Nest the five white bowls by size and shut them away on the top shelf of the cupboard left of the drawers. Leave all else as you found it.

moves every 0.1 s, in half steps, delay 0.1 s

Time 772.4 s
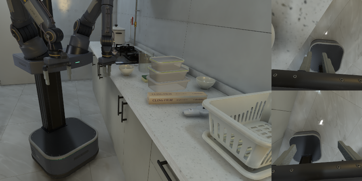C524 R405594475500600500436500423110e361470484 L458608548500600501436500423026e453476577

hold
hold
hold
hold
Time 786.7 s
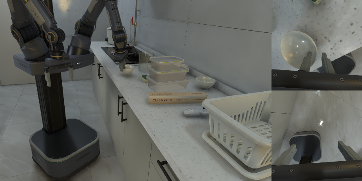C524 R408594472500600500436500423110e364471480 L483597554510596526462528412026e453474573

hold
hold
hold
hold
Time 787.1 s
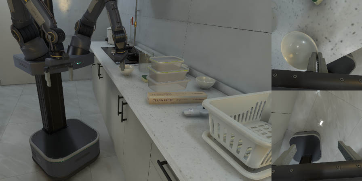C524 R408594472500600500436500423110e364471480 L483597555510596526462528412004e453474573

hold
L498476499
L498446499
L499416502
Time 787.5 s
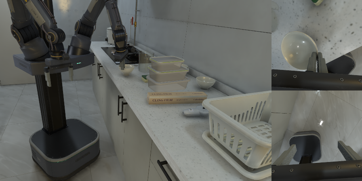C524 R408594472500600500436500423110e364471480 L483594554510596525462527412003e452473574

L497398503
L499388502
L501388502500504500500
L506388502500512500500
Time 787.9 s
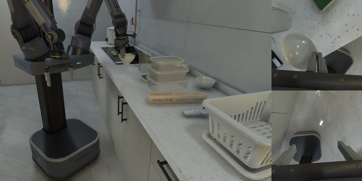C524 R408594472500600500436500423110e364471480 L483572554510596525462527412003e445464587

L517392505502522499500
L547412516502526499500
L578432527502526499500
L593448531502526499500
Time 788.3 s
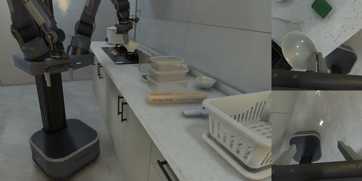C524 R408594472500600500436500423110e364471480 L490552557515596523448527419003e439460599

L597452532501526498500
L599458533501528498500
L601464533501528498500
L601480533501530496500
